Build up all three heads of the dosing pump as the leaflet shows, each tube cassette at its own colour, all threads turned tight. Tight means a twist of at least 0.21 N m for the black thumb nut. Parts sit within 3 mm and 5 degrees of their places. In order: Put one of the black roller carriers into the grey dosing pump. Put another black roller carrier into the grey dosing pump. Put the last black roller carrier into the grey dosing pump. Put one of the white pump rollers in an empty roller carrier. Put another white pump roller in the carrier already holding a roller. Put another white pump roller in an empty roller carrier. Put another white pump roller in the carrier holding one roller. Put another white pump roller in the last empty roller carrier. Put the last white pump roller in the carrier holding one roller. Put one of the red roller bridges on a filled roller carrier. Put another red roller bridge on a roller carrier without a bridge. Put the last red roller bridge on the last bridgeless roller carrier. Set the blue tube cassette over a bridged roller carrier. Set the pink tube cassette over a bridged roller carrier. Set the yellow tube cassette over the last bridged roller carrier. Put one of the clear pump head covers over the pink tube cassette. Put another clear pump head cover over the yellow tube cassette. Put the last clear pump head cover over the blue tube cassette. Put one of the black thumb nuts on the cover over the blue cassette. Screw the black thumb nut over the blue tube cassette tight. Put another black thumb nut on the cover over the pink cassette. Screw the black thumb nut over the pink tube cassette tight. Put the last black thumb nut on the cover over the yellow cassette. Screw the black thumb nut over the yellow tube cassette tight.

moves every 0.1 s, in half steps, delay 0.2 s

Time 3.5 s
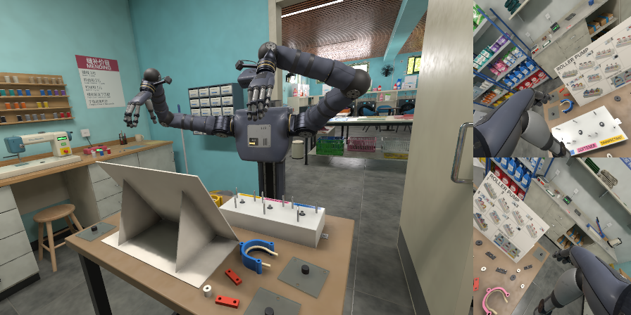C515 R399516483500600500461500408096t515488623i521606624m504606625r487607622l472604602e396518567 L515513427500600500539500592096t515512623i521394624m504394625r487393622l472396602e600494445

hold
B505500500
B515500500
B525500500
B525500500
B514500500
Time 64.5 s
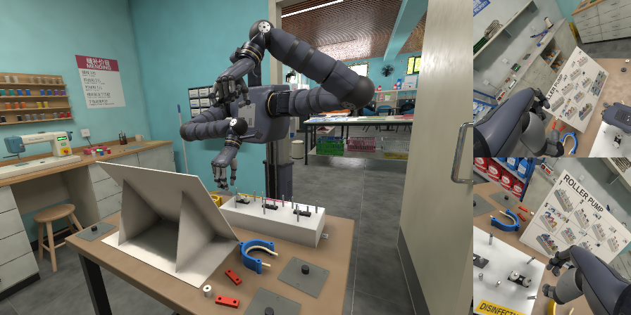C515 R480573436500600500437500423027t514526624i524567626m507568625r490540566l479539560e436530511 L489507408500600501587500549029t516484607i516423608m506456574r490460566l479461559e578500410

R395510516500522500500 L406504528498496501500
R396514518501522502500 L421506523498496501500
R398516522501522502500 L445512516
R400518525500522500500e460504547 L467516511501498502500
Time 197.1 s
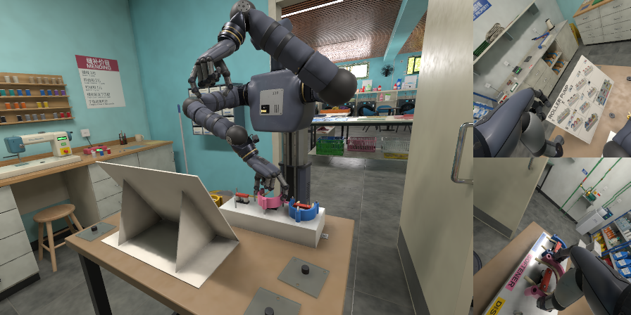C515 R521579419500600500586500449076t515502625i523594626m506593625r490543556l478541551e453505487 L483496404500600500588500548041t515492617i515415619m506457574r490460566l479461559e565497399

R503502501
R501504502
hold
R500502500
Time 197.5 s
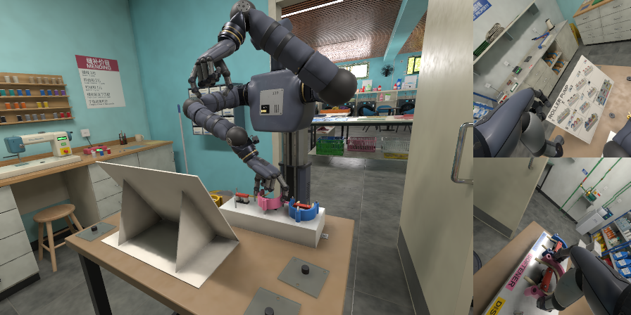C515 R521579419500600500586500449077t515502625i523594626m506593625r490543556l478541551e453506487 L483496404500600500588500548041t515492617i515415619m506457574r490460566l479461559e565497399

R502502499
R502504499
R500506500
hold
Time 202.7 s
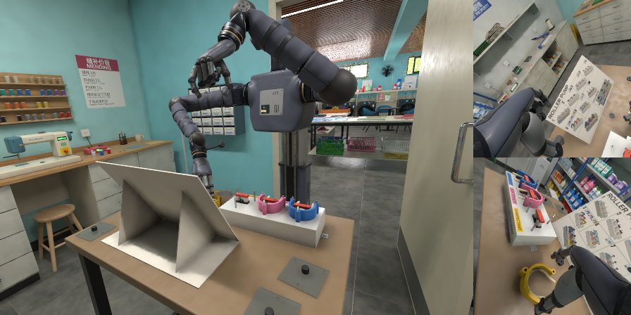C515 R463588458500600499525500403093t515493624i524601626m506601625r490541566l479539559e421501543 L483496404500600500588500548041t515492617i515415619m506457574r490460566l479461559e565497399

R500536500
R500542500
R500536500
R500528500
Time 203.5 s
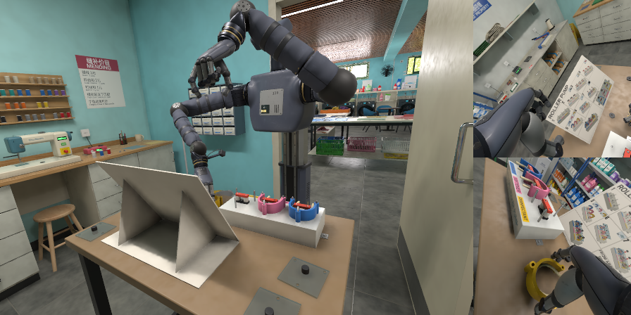C515 R463598458499600500525500403093t515493624i524601626m506601625r490541566l479539559e423509541 L483496404500600500588500548041t515492617i515415619m506457574r490460566l479461559e565497399

Rt500504500i500497500m500496500
Rt500505500i500496500m500495500
hold
Rt500504500i500497500m500495500
Rt500504500i500497500m500495500
Rt500505500i500497500m500495500
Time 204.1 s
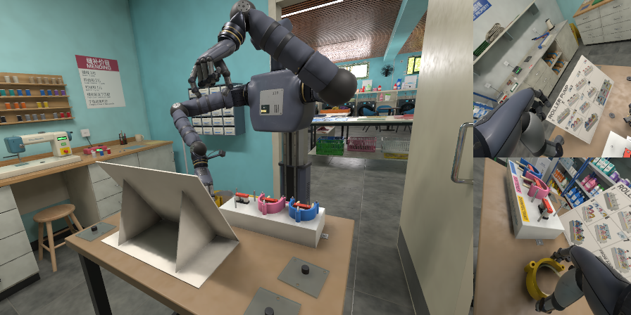C515 R463598458499600499525500403080t516499624i523595626m506594625r490541566l479539559e423509541 L483496404500600500588500548041t515492617i515415619m506457574r490460566l479461559e565497399

Rt500499500i500497500m500501500
Ri500497500m500501500
Ri500497500
Ri500497500
Rt500505501i501500500m500498500r500500499
Rt500513501i500497500m500495500r500500497l500500498
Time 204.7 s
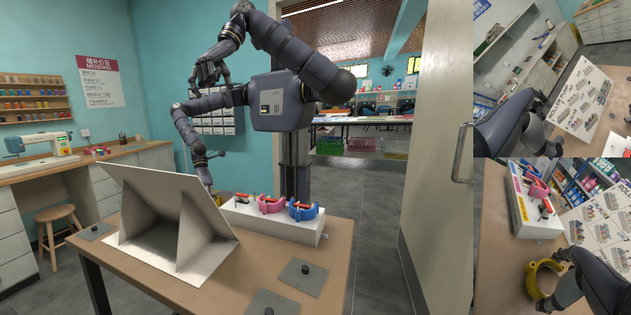C515 R463598458499600500525500403081t515497624i523591626m506594625r490541566l479539559e423509541 L483496404500600500588500548041t515492617i515415619m506457574r490460566l479461559e565497399

Rt500519501i499494501m500491500
Rt500518501i499492501r500500497l501500497
R500498500t500517500i499490500m500490499r500500497
R500490500500502500500r500500497l501501498e498486496
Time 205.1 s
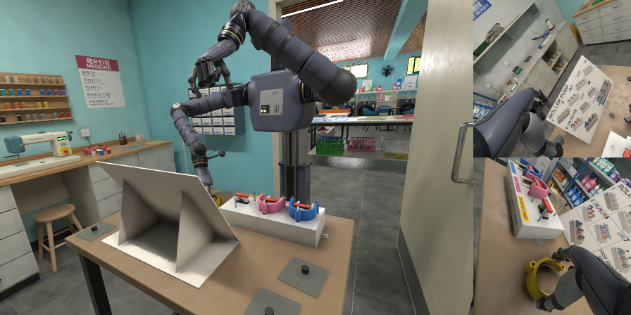C515 R463598458499600499525500403077t515501625i524592626m506593626r490540563l479539557e423509541 L483496404500600500588500548041t515492617i515415619m506457574r490460566l479461559e565497399

R502480499500504500500t501516500r500500497l501501498e497484499
R507472496500516500500i499492501r500500497l500500498e500504509
R511468494502528499500t501518501m500492500l500500498
R513468491500534500500r500501497l500500498
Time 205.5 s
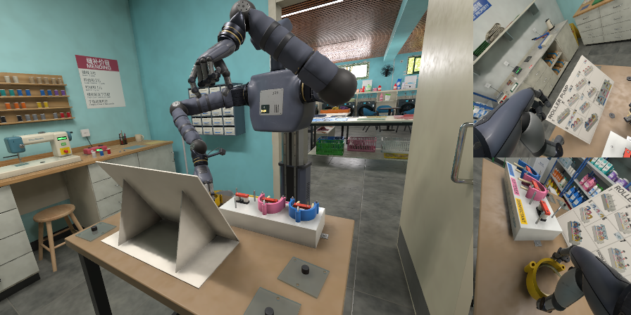C515 R464594458500600500517500401076t515500625i523591626m506592625r490540560l479540554e422508542 L483496404500600500588500548041t515492617i515415619m506457574r490460566l479461559e565497399

R516468487500536500500
R517470486500536500500
R519470485500536500500t500517500r499501499l500501499
R520470487500536500500
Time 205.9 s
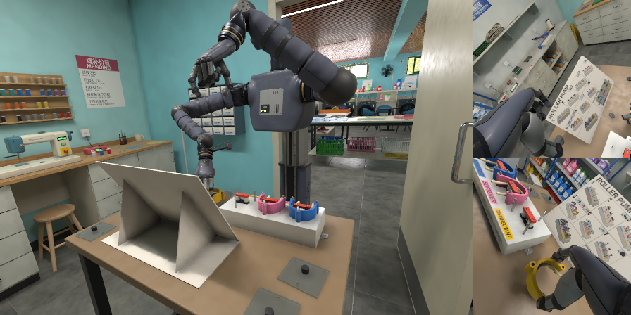C515 R467587455500600500491500400076t515501625i523592626m506593625r490541557l479540552e423512542 L483496404500600500588500548041t515492617i515415619m506457574r490460566l479461559e565497399

R520470487498536501500
R518472488498536501500r500501499l500501499
R519472485500534500500e512508455
R522472486500534500500e514502447
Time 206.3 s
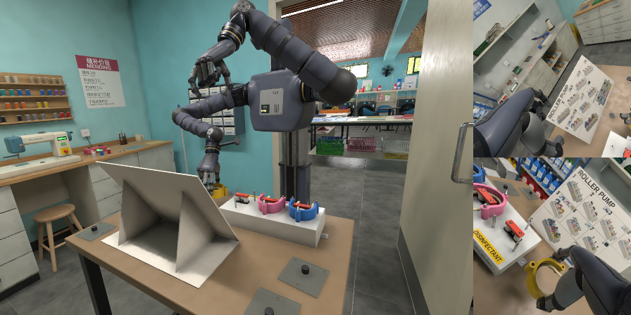C515 R471581452500600499464499407076t515501625i523592626m506593625r490542556l478542551e426516535 L483496404500600500588500548041t515492617i515415619m506457574r490460566l479461559e565497399

R520472487501536502500e517508447
R519472485501536502500e520512448
R521472484502534499500e523508446
R522474486502534499500e525506445
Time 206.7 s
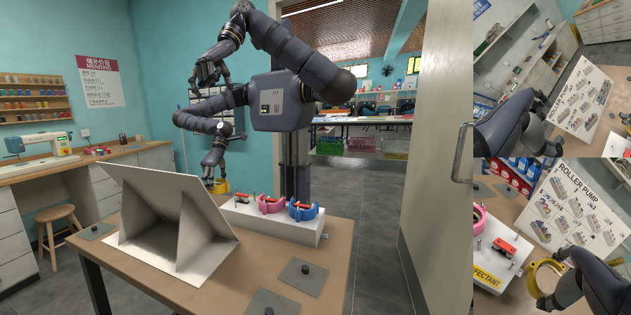C515 R475576449499600500444499417076t515501625i523592626m506593625r490543556l478542551e429518524 L483496404500600500588500548041t515492617i515415619m506457574r490460566l479461559e565497399

R520476487500536500500e529508445
R520482487500532500500e530510450
R518490488500528500500
R511496492501516502500
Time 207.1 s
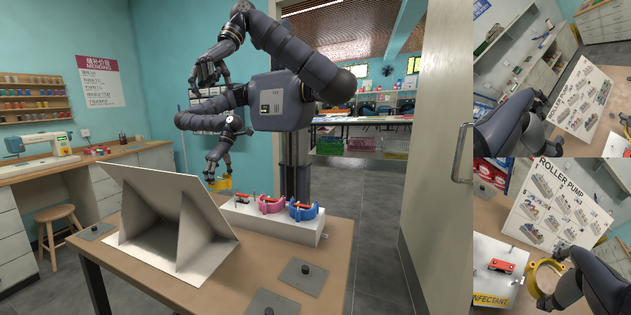C515 R479571446500600500425500434076t515501625i523592626m506593625r490543556l478542551e435520513 L483496404500600500588500548041t515492617i515415619m506457574r490460566l479461559e565497399

hold
R500500500500500500500
hold
hold
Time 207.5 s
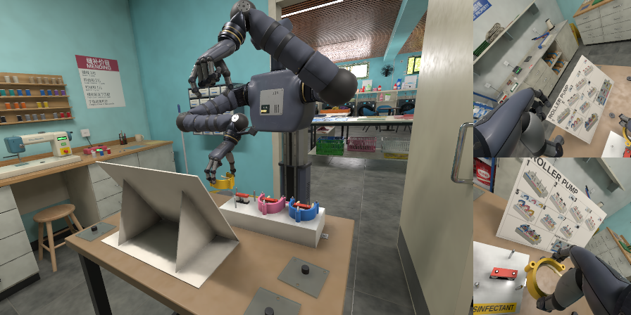C515 R481570445500600500420500440076t515501625i523592626m506593625r490543556l478542551e437521510 L483496404500600500588500548041t515492617i515415619m506457574r490460566l479461559e565497399

R500490500e500488500 L502490499e500490500
R500474500e500472500 L502474499e500474500
R501456502e500460500 L501458502e500458500
R501448502e500456500 L499450503e498452501
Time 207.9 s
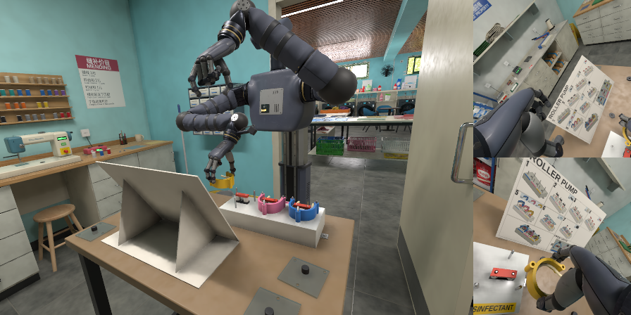C515 R480566445500600500420500440076t515501625i523592626m506593625r490543556l478542551e437518510 L483492403500600500588500548041t515492617i515415619m506457574r490460566l479461559e565495399

R501448502e499454498 L499448503e498450501
R500456500e499458498 L500454500e498458501
R500468500e500464500 L502468499e500468500
R500482500e501474502 L500484500e504478500
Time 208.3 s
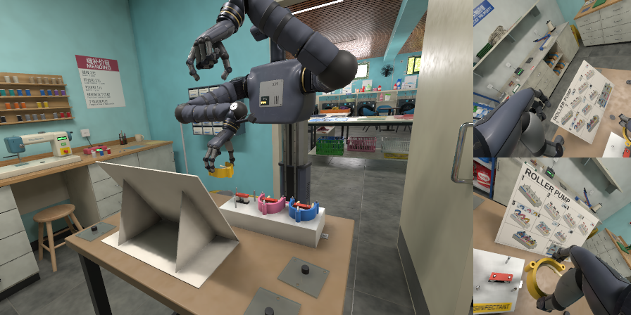C515 R481556445500600500420500440076t515501625i523592626m506593625r490543556l478542551e437509510 L483482404500600500588500548041t515492617i515415619m506457574r490460566l479461559e564484399

R500496500 L500496500
hold
hold
hold
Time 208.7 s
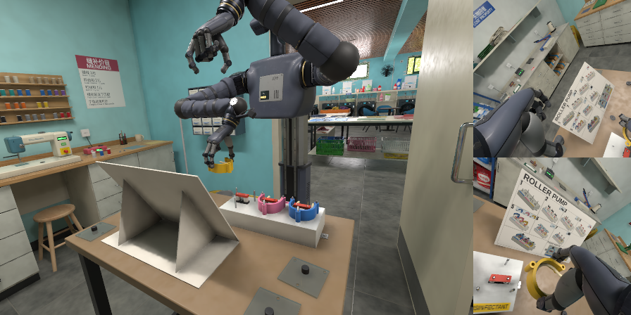C515 R481555445500600500420500440076t515501625i523592626m506593625r490543556l478542551e437506510 L483481404500600500588500548041t515492617i515415619m506457574r490460566l479461559e565482399

R509492495500516500500
R518490490500530500500e528498460
R524496485500536500500e533488448
R522502481500536500500e536486449
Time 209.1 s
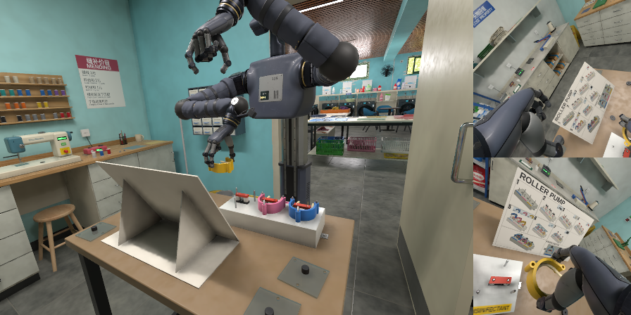C515 R482554444500600500414500449076t515501625i523592626m506593625r490543556l478542551e440506506 L482480404500600500588500548041t515492617i515415619m506457574r490460566l479461559e565482399

R523508483500536500500e538490452
R521508484500536500500e537488455
R520510487500534500500e540488456
R520512487501534502500e538492461
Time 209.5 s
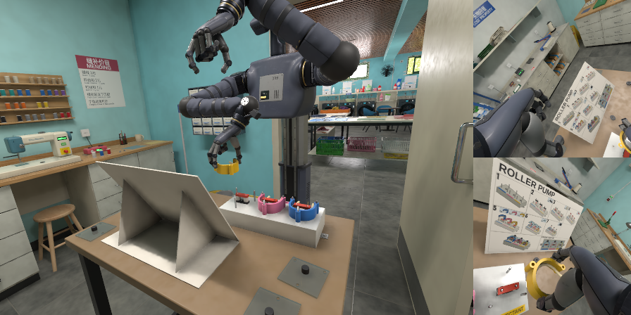C515 R487555441500600500403500474076t515501625i523592626m506593625r490543556l478542551e448503496 L483481404500600500588500548041t515492617i515415619m506457574r490460566l479461559e565482399

R521512484500536500500e539488463
R521512484500536500500e538486466
R519512485500534500500e539486467
R520514487500534500500e538490470
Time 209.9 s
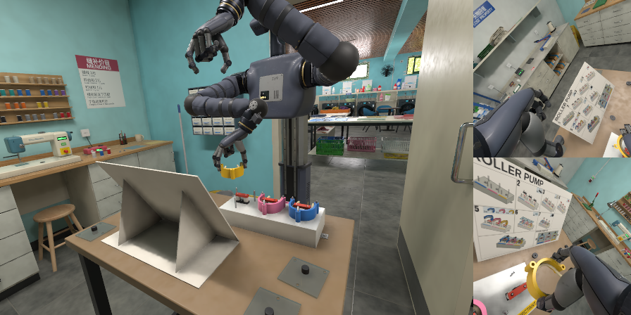C515 R491558437500600500400500500076t515501625i523592626m506593625r490543556l478542551e456501488 L483480404500600500588500548041t515492617i515415619m506457574r490460566l479461559e565482399

R520514487500536500500e538494474
R518516488500536500500e539498476
R517518489500534500500e537500480
R515520490500534500500e534508486
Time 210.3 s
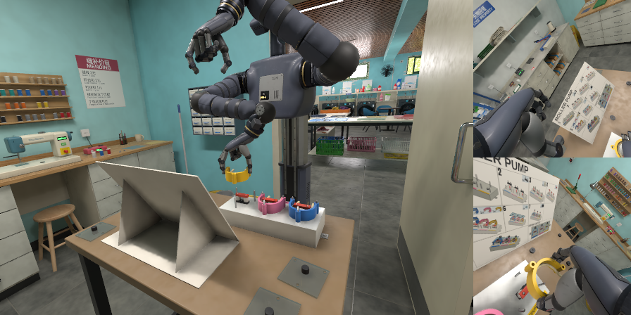C515 R495562434499600501404499527076t515501625i523592626m506593625r490543556l478542551e465499482 L483480404500600500588500548041t515492617i515415619m506457574r490460566l479461559e565482399

R512520493499534498500e529516491
R509520495499530498500e524514494
R504514498500518500500
hold
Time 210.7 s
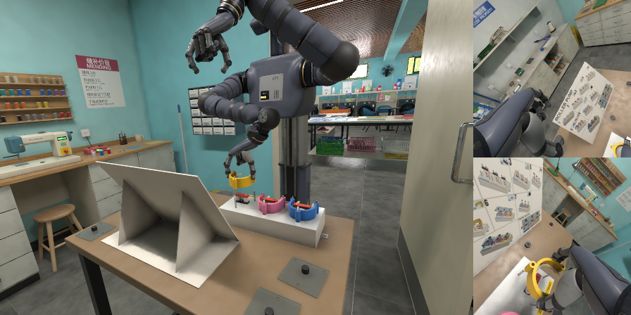C515 R498566433500600500413500549076t515501625i523592626m506593625r490543556l478542551e471502479 L483481404500600500588500548041t515492617i515415619m506457574r490460566l479461559e565482399

hold
hold
R500506500498498501500
R500514500496498502500
R500516500e503518505
